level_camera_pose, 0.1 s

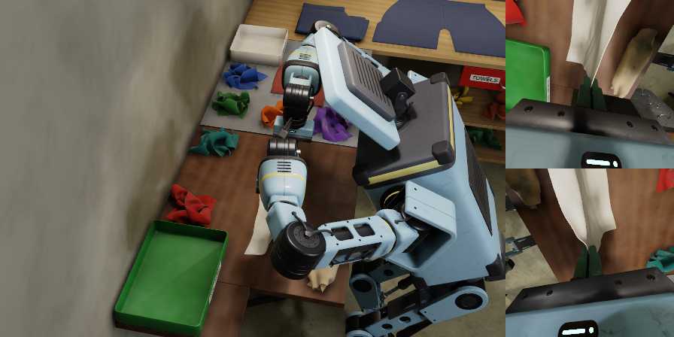R 145 1208 1418, -1 100 -2, -98 -1 20, 2. L 96 1207 1188, -1 100 3, 98 1 -20, 2. Base. Camera 1387, 2 67 75, 100 -3 0
R536802605499600498402499520002 L524802547499600503598501480002 B500500500

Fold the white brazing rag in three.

R538802604499600498402499520000 L526801547500600502598501480000
